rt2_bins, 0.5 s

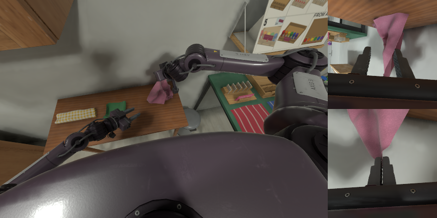R 564 -78 1006, 68 26 -68, -35 94 1, 2. L 406 94 898, 52 -71 -47, 81 59 0, 40. Base. Head -12 63. Camera 117 -12 1458, 44 -9 -89, -20 -98 0

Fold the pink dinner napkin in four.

0 92 129 171 143 92 148 247 128 128 128 128 128 128 163 128 128 128 128 128
